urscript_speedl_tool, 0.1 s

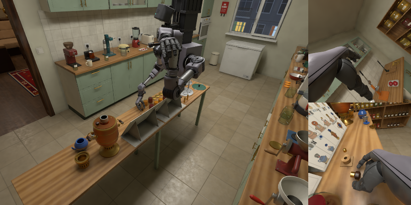R -95 1094 1512, 48 78 -39, -79 20 -58, 25, tips 15 19 124, 23 75 125, 5 43 74, -11 40 66, -27 38 60. L 67 249 698, 17 69 -70, 11 69 71, 96, tips 15 12 123, 26 -105 124, 5 -106 125, -16 -106 122, -40 -102 103. Base. Camera 1117, 2 55 83, 100 -4 0

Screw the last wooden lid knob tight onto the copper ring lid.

speedl(in_tool([-0.015, 0.006, 0.019, 0.00, 0.00, 0.00]), a=5) # right
rq_move(191) # right
set_thumb([0.003, 0.021, 0.001]) # right
set_index([0.003, -0.011, 0.001]) # right
set_middle([0.000, 0.000, 0.000]) # right
set_ring([0.000, 0.000, 0.000]) # right
set_little([0.000, 0.000, 0.000]) # right
speedl(in_tool([0.000, 0.000, 0.000, 0.00, 0.00, 0.00]), a=5) # left
rq_move(0) # left
set_thumb([0.000, 0.000, 0.000]) # left
set_index([0.000, 0.000, 0.000]) # left
set_middle([0.000, 0.000, 0.000]) # left
set_ring([0.000, 0.000, 0.000]) # left
set_little([0.000, 0.000, 0.000]) # left
set_base([0.000, 0.000, 0.00])
